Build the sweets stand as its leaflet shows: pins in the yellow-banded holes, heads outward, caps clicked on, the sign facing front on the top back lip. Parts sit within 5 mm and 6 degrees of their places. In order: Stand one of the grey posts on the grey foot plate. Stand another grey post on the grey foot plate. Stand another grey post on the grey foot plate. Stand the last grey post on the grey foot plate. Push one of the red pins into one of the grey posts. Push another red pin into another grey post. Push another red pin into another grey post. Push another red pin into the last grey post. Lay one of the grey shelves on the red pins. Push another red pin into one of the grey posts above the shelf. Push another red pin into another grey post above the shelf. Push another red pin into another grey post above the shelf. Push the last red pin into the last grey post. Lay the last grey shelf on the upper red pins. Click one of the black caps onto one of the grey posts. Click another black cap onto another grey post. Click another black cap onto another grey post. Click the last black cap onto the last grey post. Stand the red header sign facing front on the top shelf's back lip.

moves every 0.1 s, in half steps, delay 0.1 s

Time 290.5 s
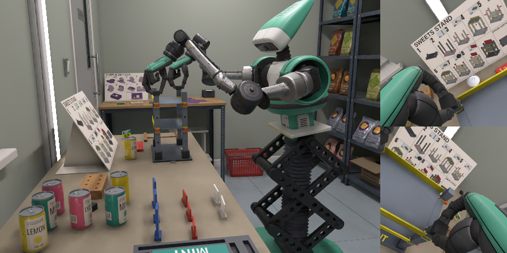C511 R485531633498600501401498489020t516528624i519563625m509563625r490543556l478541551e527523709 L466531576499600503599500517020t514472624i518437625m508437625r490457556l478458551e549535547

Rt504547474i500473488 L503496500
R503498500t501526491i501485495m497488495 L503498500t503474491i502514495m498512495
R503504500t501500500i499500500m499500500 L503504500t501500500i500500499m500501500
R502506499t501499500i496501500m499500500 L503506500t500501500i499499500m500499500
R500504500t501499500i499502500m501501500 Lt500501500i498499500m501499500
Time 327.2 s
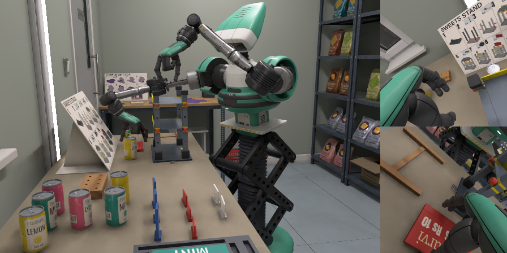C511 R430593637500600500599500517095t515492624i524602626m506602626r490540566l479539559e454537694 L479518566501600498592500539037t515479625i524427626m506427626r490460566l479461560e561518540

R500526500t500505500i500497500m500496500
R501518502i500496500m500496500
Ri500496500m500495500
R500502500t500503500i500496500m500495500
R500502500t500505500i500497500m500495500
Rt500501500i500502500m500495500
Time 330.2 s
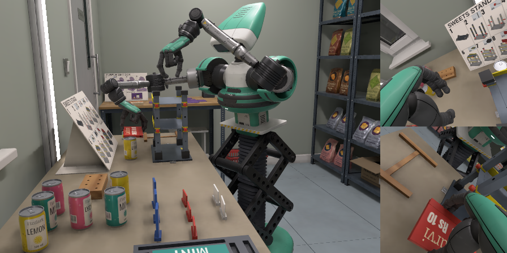C511 R431577632493600496598508519080t515500625i524596625m506596625r490542556l478542551e453530694 L483514558503600499590497543028t515474624i524432625m506430625r490460566l479461559e567514538

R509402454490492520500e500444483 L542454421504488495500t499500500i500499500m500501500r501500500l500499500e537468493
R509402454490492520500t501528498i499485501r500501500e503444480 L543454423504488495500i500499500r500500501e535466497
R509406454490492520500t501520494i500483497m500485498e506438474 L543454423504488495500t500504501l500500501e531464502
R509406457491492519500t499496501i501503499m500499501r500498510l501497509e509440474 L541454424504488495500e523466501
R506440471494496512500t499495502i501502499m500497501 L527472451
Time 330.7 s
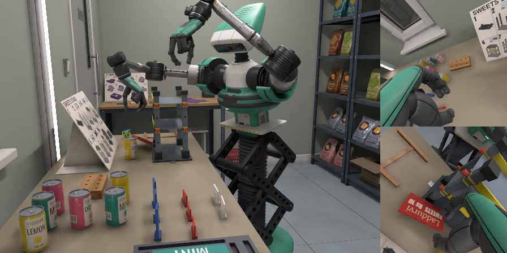C511 R432551619476596486593527525030t516532622i523577626m506578624r490543556l478542551e453515689 L495501537507600504585492552027t515474624i524432625m506432625r490460566l478460560e577505536

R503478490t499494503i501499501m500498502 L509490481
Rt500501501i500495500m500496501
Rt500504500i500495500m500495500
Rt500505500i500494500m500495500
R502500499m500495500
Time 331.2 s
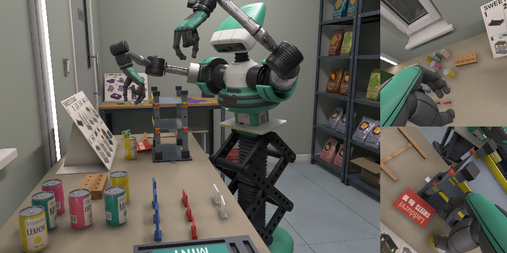C511 R433543615471594483591533526029t515529625i524575625m506572625r490540566l479539560e454510687 L498498531509599506583490555027t515474624i524432625m506432625r490460566l478461560e578503536

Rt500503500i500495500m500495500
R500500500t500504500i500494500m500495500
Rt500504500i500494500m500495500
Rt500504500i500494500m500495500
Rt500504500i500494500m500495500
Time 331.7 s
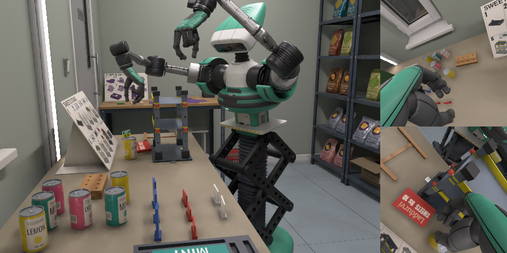C511 R433544615471594483591533526014t515535625i524565626m506564625r490540566l479539560e454510687 L498498531508600505583490555027t515474624i524432625m506432625r490460566l478461560e578503536

Rt500504500i500494500m500495500
Rt500505500i500494500m500495500
Rt500501500i500498500m500499500
R495516513502500496500t499490500i500506500m500506500
R484538533506502488500t499483500i500512500m500512500
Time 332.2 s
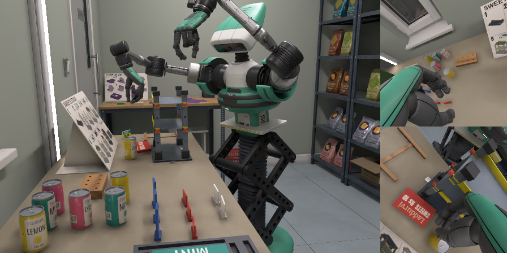C511 R433544615471594483591533526001t516541625i524557626m506557626r490540566l479539560e454510687 L498498531508599505583490555027t515475624i524432625m506432625r490460566l478461560e578503536

R478556548508502484500t500480500i500516500m500516500
R474562553510502483500t500481500i500517500m500517500
R482566550510504483500t500482500i500517500m500517500
R493566542508504484500t500482500i500517500m500517500
R503564532508502487500t500482500i500517500m500517500e499522516
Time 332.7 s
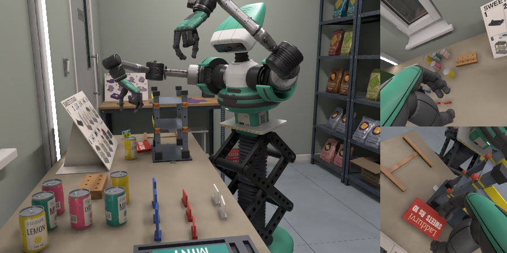C511 R428558627483598490595519525051t515514625i524580626m506580626r490540566l479539560e453517692 L498498531508599505583490555027t515475624i524432625m506432625r490460566l478461560e578503536

R512560523506502488500t500483499i500514500m500517500
R518560519506502491500t500488499i500512499m500512500
R522562517506502491500
R522562517506500491500
R520560515505500489500
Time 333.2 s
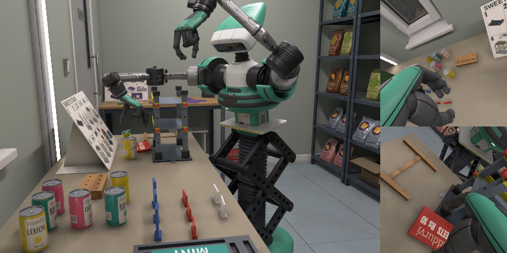C511 R432574633493600496597507524096t515491624i524603625m506603626r490540566l479539560e453524695 L498498531508600505583490555027t515475624i524432625m506432625r490460566l478461560e578502536

R519554513504502492500
R518546512503502493500
R513530508e500506507
hold
R500500500500500500500
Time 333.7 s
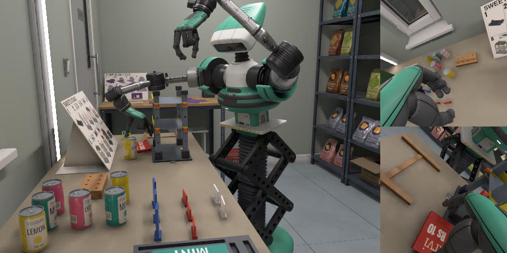C511 R437587637500600500597500524096t515490624i524604625m506603626r490540566l479539560e453530697 L498498531508600505583490555027t515475624i524432625m506432625r490460566l478461560e578503536

hold
Rt500501500
R501514502502500496500i500499500m500499499
R501534502503500490500
R498544501501500492500
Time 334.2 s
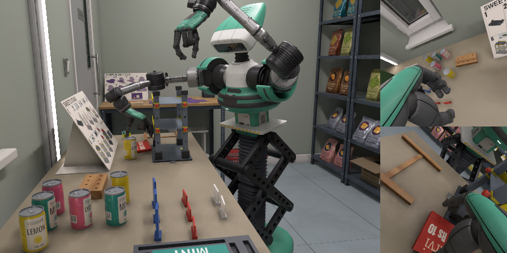C511 R437588637501600500597499524096t515491624i524603625m506603626r490540566l479539560e453530697 L498498531508600505583490555027t515475624i524432625m506432625r490460566l478461560e578503536

R500540500t500502500i500498500m500498500
R500530500t500507500i500494500m500494500
R501522502500500500500
R501512502t500507500i500495500m500494500
Rt500502500i500494500m500494500
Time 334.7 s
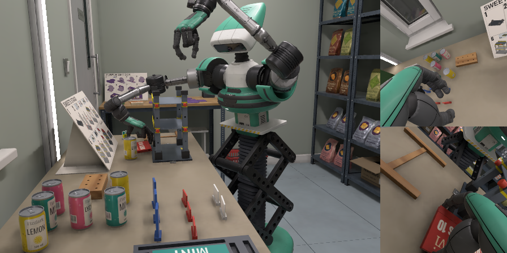C511 R437598637505600501597495524085t515497624i524597625m506597625r490540566l479539560e453534694 L498498531508600505583490555027t515475624i524432625m506432625r490460566l478461560e578503536

R500504500t500505501i500498500m500499500
Rt500511501i500497500m500497500r500500499l500501499
Rt500517501i499495501m500495500r500500497l500500497
Rt500519501i499493501m500493500l501500497
R498502504502502499500t500520501i499492501m500492500r500500497l501500497
R494502509502504499500i500492501r500500497l501501497
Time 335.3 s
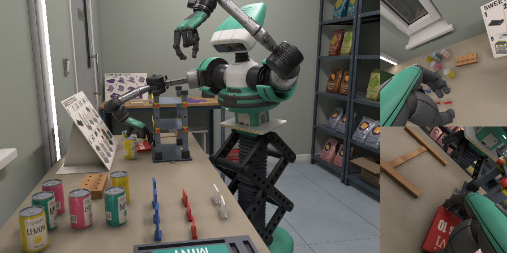C511 R437598637504600501597496524081t515498624i524595625m506595625r490540564l479539557e453534694 L498498531508600505583490555027t515475624i524432625m506432625r490460566l478461560e578503536

R489502515500506500500t502519501r500500497
R486502518500508500500t504518501r500500497l500500498
R481504518500508500500r500501497l500500498
R481504518500508503500t503516501r500500498
R482504520500508503500t501507500i500496500m500496500r499500500
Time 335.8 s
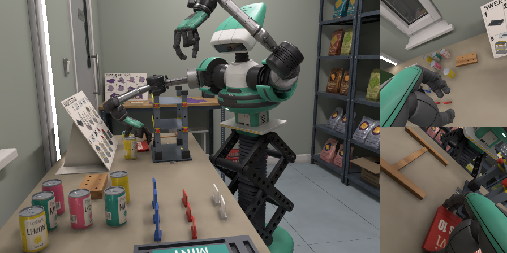C511 R434598640503600500598497519081t514500624i524595625m507595625r490540559l479540554e454534697 L498498531508600505583490555027t515475624i524432625m506432625r490460566l478461560e578503536

R482504520501508502500t499500500i500501500m500501500r500500502l500500501
R486504515500506500500t500499500
Rt501499500i500502500m500502500
Rt501498500i500502500m500502500
Rt501496500i500504500m500504500
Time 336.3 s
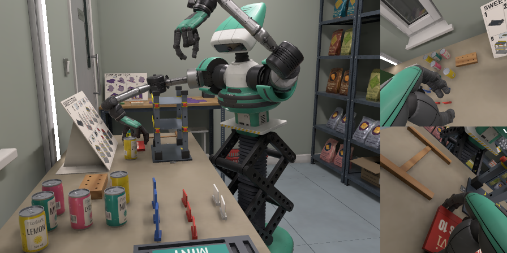C511 R430598643501600500599499514084t512498624i524597625m506598625r490541560l479540554e454534700 L498498531508600505583490555027t515475624i524432625m506432625r490460566l478461560e578503536

Rt502491499i500505500m500508500r500500502l500500502
Rt503491499m500508500r500499503
R502498496m500507500r500499503e498492494
R502494489t502498499l500500502
R503490480t502500500m500500501r500500502
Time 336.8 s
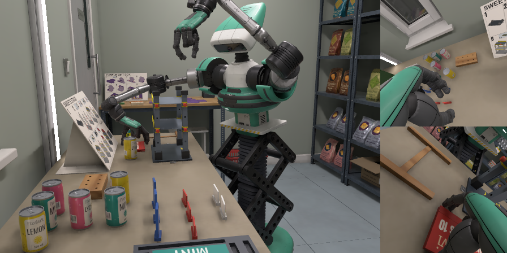C511 R430599643502600500599498514096t515488623i524603625m506606625r491540563l478540556e454534699 L498498531508599505583490555027t515475624i524432625m506432625r490460566l478461560e578503536

R504492475t500502501m500497500l500500502
R504494475502500499500t499503501m500496500r500500502l500500502
R504496478r500501501
R501498484
hold
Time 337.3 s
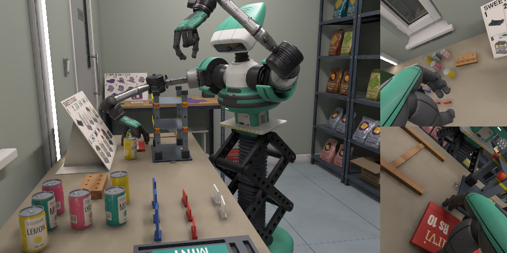C511 R431597637502600501599498514096t515491624i524603625m506604625r491540566l478540559e453533694 L498498531508599505583490555027t515475624i524432625m506432625r490460566l478461560e578503536

hold
R501498502
hold
hold
R502504499
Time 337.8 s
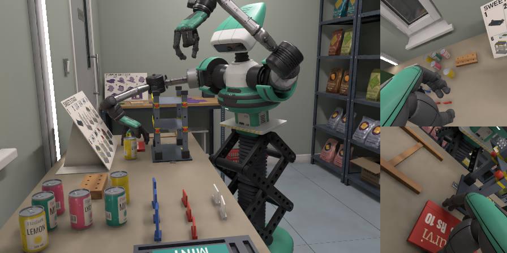C511 R431597637502600501599498514096t515491624i524603625m506603625r491541566l478540559e453533693 L498498531508600505583490555027t515475624i524432625m506432625r490460566l478461560e578503536

R502508499499498498500t500502501i500498500m500498500
R502512499t500508501i500493500m500494500
R504512499500496500500
R504508499i500494500m500494500
R503508500t499507500i500494500m500494500
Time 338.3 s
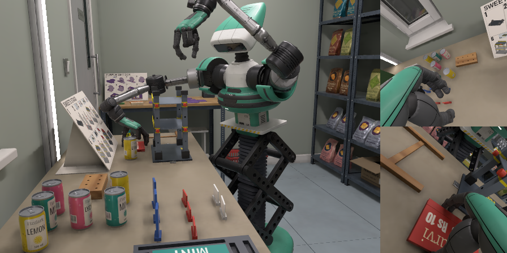C511 R431598636502600500599498515089t516494624i524597625m506598625r491541566l478540559e453534693 L498498531508600505583490555027t515475624i524432625m506432625r490460566l478461560e578503536

Rt499508500i500494500
Rt499506501i500499501m500494501
Rt499503501m500494501
Rt499506501i499497500m500499500
Rt500518502i499491500m500494500r499500499l501500499
Rt500530500i499486500m500489499r499500497l501500497
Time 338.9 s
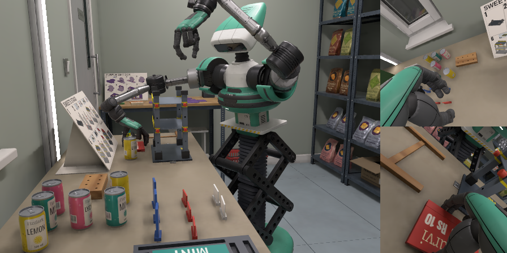C511 R432598636502600500599498516084t516495624i524593626m506594625r491541566l478540559e454534693 L498498531508600505583490555027t515475624i524432625m506432625r490460566l478461560e578503536

R500502500t501537499i499484500m500486499
R501496502r500500497l501500498
R501490502i499484500m500486499r500500497l501500498
R501484502t501534499l500500498
R501474502i499483500r500500497l500500498
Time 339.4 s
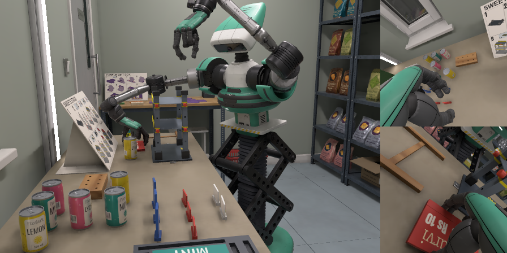C511 R432598636502600500599498516080t515498624i524592625m507593625r490540562l479540556e453534693 L498498531508599505583490555027t515475624i524432625m506432625r490460566l478461560e578503536

R500464500
R500460500r500501497l500501498
R500464500
R500476500
Rr500501499l500501498
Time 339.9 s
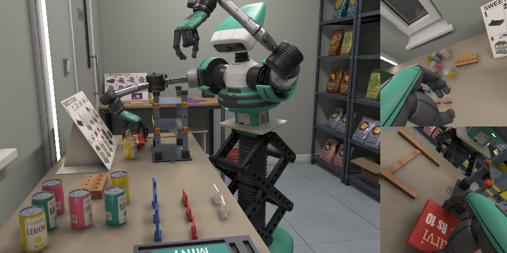C511 R432590636503600500599497516080t515497624i524592625m507593625r490541558l478541553e453531694 L498498531508600505583490555027t515475624i524432625m506432625r490460566l478461560e578503536

hold
hold
R495476496498498504500m499485499r500501499e500482503 L512488479502496499500
R490452493494496509500 L523476459502494496500e513480505
R489438491494496512500 L529468447502492496500e513470508
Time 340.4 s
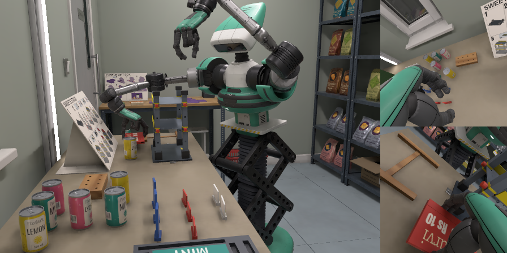C511 R431587636502600500599498516080t515498624i524592625m507593625r490542557l478542551e453530694 L499497529509599506582489556027t515475624i524432625m506432625r490460566l478461560e578502537

R490438490495496513500 L530468446503490498500e510476507
R490434485493494515500 L523474457502492499500e502482506
R490426480490494517500 L515482470500496497500
R493420473490492520500 L508492484
R495414469489492523500 L504496495
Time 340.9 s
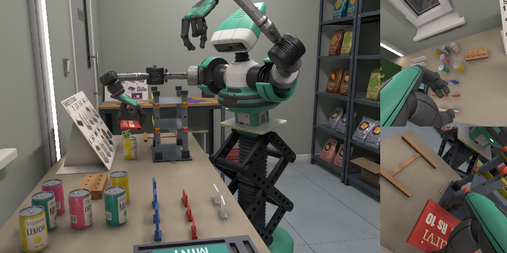C511 R428570632489599493597512521080t515498624i524592625m506593625r490542556l478542551e453522695 L505490517511599509578486560027t515475624i524432625m506432625r490460566l478461560e580496538

R498412467489492523500
R497412468489492523500e503458488
R499412464488492521500e506456484
R501416460488492521500
R505418455487492524500
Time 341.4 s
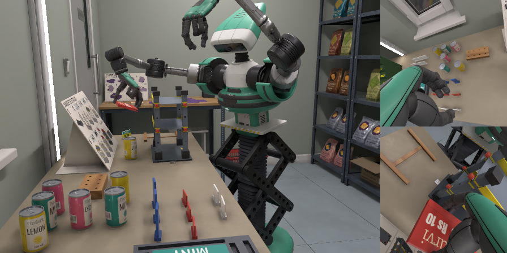C511 R426547623471594482591533525080t515498624i524592625m506593625r490542556l478542551e454512692 L505490517511599509578486561027t515475624i524432625m506432625r490460566l478461560e580496538

R510422449487490524500
R514424441487490524500
R516428437489492523500
R520430434489492523500e519458457
R521432433487492524500e521458460
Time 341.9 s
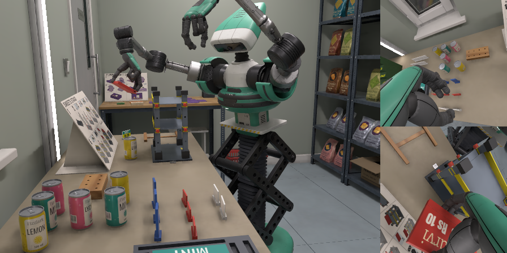C511 R428526608454583469580554528080t515498624i524592625m506593625r490542556l478542551e456503684 L505490517511599509578486561027t515475624i524432625m506432625r490460566l478461560e580496538

R524438431487492524500e523464459
R531444429487490524500e524468461
R543462425487490524500t502533499
R553478423486490525500
R559492421486490525500
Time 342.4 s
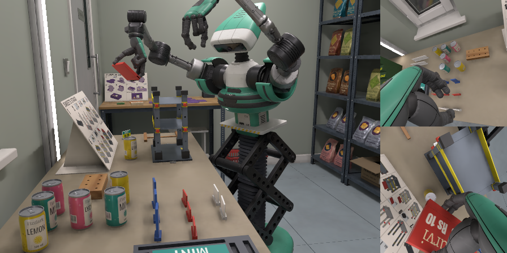C511 R434511589441568457564572527080t515498624i524592625m506593625r490542556l478542551e462494672 L505490517511599509578486561027t515475624i524432625m506432625r490460566l478461560e580496538

R561500424486492522500
R564506425488492521500e520492463
R564508425488490521500e524490461
R564506425487490524500e526492457
R561506424487492524500e529496455
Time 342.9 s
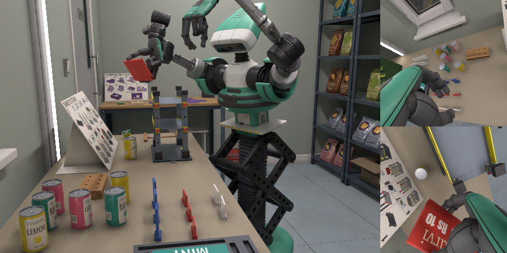C511 R450510568432550446545586522080t515498624i524592625m506593625r490542556l478542551e467491662 L505490517511599509578486561027t515475624i524432625m506432625r490460566l478461560e580496538

R561506427488492521500e534494451
R559508431490492520500e535498456
R547504445490492517500e529498462
R533502460494494512500e521502475
R516500481496496505500e511500487
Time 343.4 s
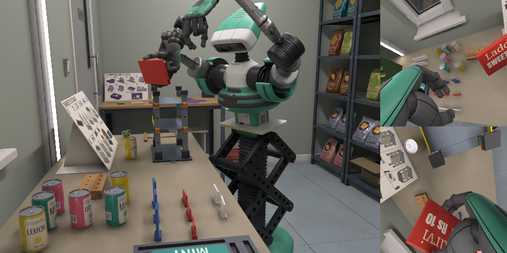C511 R465511549429531437527595516080t515498624i524592625m506593625r490542556l478542551e476490650 L505490517511599509578486561027t515475624i524432625m506432625r490460566l478461560e580496538

R507500495
hold
hold
hold
hold
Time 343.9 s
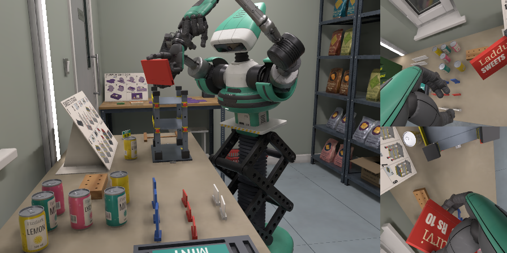C511 R467511546429528435524596515080t515498624i524592625m506593625r490542556l478542551e477490648 L505490517511599509578486561027t515475624i524432625m506432625r490460566l478461560e580496538

R500498500
L501498502
hold
R501500502498500501500
L501500502
hold
R500498500 B498501497
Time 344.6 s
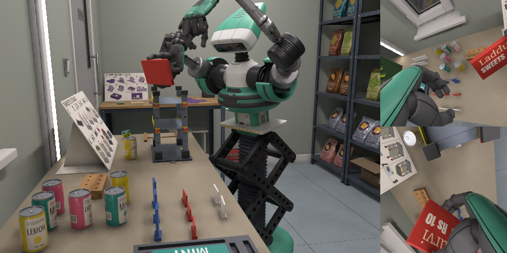C511 R467511546429527435524596514080t515498624i524592625m506593625r490542556l478542551e477490649 L506490517511599509578486561027t515475624i524432625m506432625r490460566l478461560e580496538

B492504487
B483509472
B473513457
B465518445
B460521436
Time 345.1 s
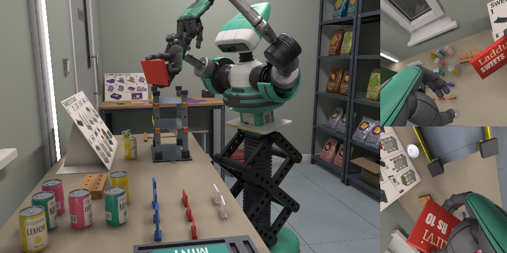C511 R465511558423528442525596512080t515498624i524592625m506593625r490542556l478542551e484490657 L501490525512599508584485553027t515475624i524432625m506432625r490460566l478461560e578496539

B457524429
B455525426
B454525425
B456524428
B460522434
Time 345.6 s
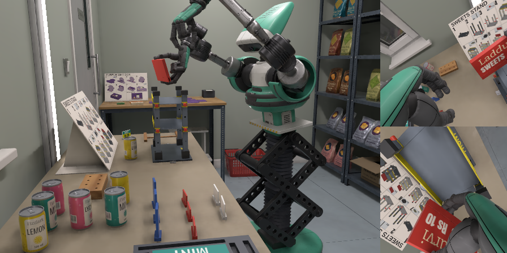C511 R470511591411527464527596505080t515498624i524592625m506593625r490542556l478542551e512490681 L496490550514599504594486530027t515475624i524432625m506432625r490460566l478461560e574496544

B466518443
B473514455
B481510468
Rt503533499 B490505483
hold
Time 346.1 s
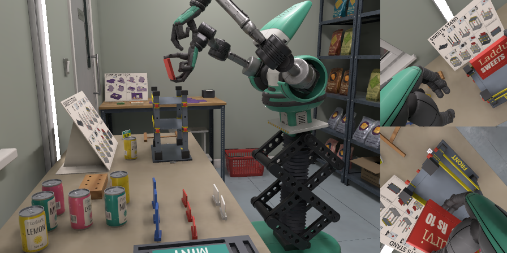C511 R478510612406527480527596501080t515498624i524592625m506593625r490542556l478542551e536490695 L496490567514599502598486513027t515475624i524432625m506432625r490460566l478461560e571496548

L496500501500498500500
hold
hold
hold
L487498524
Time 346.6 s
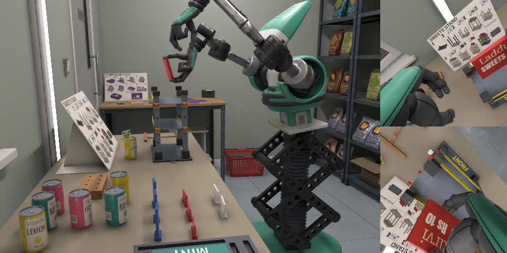C511 R477511612406527480528596500080t517497624i524592625m506593625r490542556l478542551e537491695 L495490567514599502598486514027t515475624i524432625m506432625r490460566l478461560e571496548

L468500548
L451500569
L446498576
L445498578
Rt500533499 L448498579
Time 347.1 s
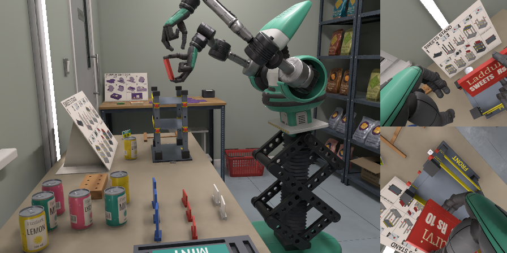C511 R477511612406527480528596500080t517497624i524592625m506593625r490542556l478542551e538490695 L485490582514599502598486514027t515475624i524432625m506432625r490460566l478461560e564493558

L452504574501502502500
L458510565
L466516546
L478512531
L490506517
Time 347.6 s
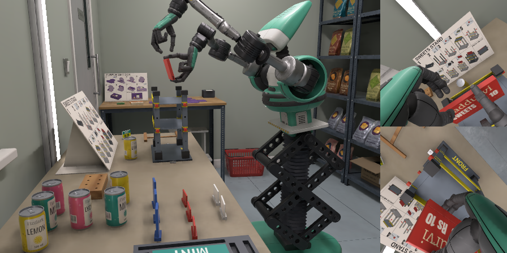C511 R477511612406527480528596500080t516498624i524592625m506593625r490542556l478542551e538490695 L474492598514599502598486513027t515475624i524432625m506432625r490460566l478461560e556490574

hold
hold
hold
L504516492497496500500t500499500i500501500m500502500
L507530485493492497500t500495500r500500499e506516471
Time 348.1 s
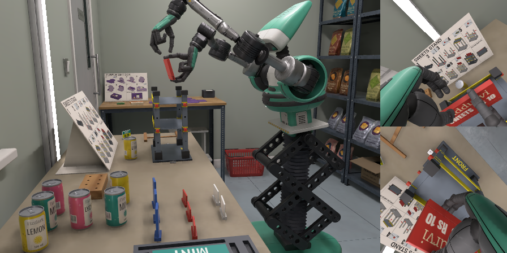C511 R477511612406527480528596500080t516498624i524592625m506593625r490542556l478542551e538490695 L474492599514599502598486513027t515475624i524432625m506432625r490460566l478461560e555490576

L510536486t500499500m500501500r500499500e506516467
L511534495t500495499i500502499m500502499r500500499l501500499
L510532500t500499500i500501500m500502500r500500501l501500500
L508526501t500497500i500503500m500504500
L506514501t500498501m500504501
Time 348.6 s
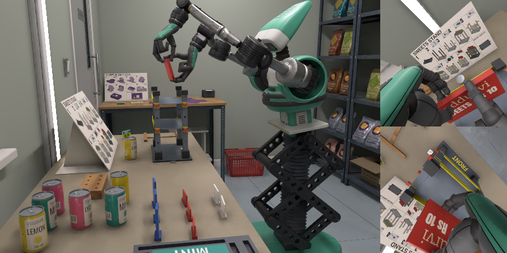C511 R477511612406527480528596500080t516498624i524592625m506593625r490542556l478542551e537491695 L476502597515599499598486517020t515470624i524434625m506435625r490460566l479461559e556495568

Lt500497500i500504500m500504500
Lt500496500i500503500m500505500
Lt500495500i500504500m500505500
L500500500i500504500m500505500
Lt499500500i500504500m500501500
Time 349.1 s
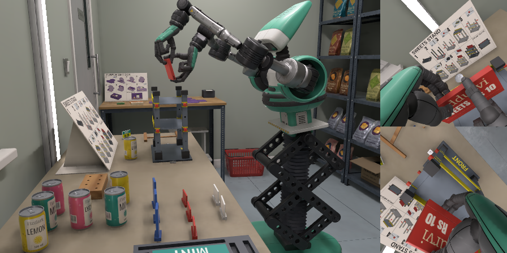C511 R477511612406527480528596500080t515498624i524592625m506593625r490542556l478542551e538491695 L476503597515599500598486517010t515465625i524440625m506442626r490460567l479461560e556497566

Li500504500
Li500502500
Lt501491497m500504498r500500499l500500499
Lt502484495i499504498m500507497r500500497l500500497
Rt501525500i499487500m500489499 Lt502481494i498507497m499509496
Rt500508501i500496500m500496500 Lm499509496r500500497l501500497
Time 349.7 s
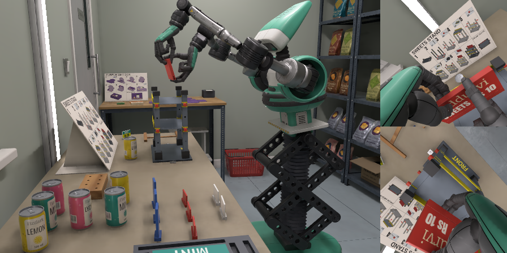C511 R477511612406527480528596501080t515498624i524592625m506593625r490542556l478542551e538491695 L476503597515599500598485517007t515464624i524442625m506443625r490460565l479461558e556497566

Rt500499500i500501500m500501500 Lt502484494r500500497
Rt500499500i500501500m500501500 Lr500500497l501499498
Rt500499500i500502500m500502500 Lr500500497l500500498
Rt500499500i500502500m500502500
Rt500496500i500507500m500506500r500499501l500499501 Lr500499497l500500498
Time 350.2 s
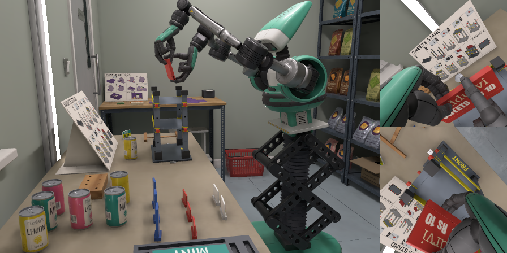C511 R477511612406527480528596500085t515495624i524594625m506595625r490542556l478542551e538491695 L476503597515599500598485516006t515463624i523442625m506443625r490460561l479460555e556497566

Rt500495500i500505501m500507500r500497503
Rt500498500i500505500m500505500r500498506l500499504
Lt501484494i499508497r500499498l500499499
R503498500r500500503l501499506
R518494504r500500502l501500503
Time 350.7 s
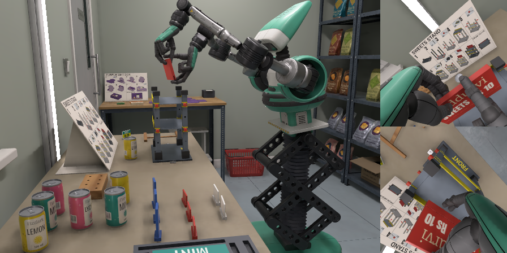C511 R477511612406527480528596500096t515491624i524602625m506602625r490540561l478540554e538491695 L476503597515599500598485517006t515464624i523442625m506443625r490459557l479460552e556497566

R533490508r500500502l500500503 Lr499499499l500499499
R543488511r500500502l500500502
R544488510r500500502
R537488508r500500502
R528490505l501499501
